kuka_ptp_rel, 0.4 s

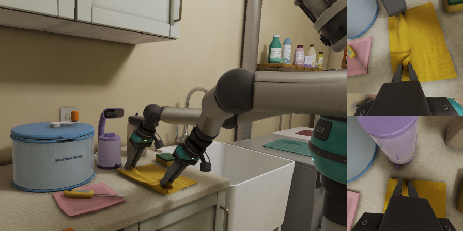R joints 61 33 -50 55 43 -74 57, 605 -323 22, 37 -17 -91, -66 -74 -13, 16. L joints 92 -10 -118 80 -121 54 -119, 456 -183 23, 52 -21 -83, -68 -69 -25, 16. Torso joints 295. Camera 402 639 352, 5 -99 -13, -100 -5 4

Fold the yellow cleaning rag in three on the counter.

R: PTP_REL {A1 0.25, A2 0.68, A3 0.26, A4 1.69, A5 0.17, A6 -1.39, A7 0.41}
R: GRIP(21.5)
L: PTP_REL {A1 1.07, A2 0.47, A3 0.58, A4 1.46, A5 0.47, A6 0.72, A7 0.27}
L: GRIP(22.5)
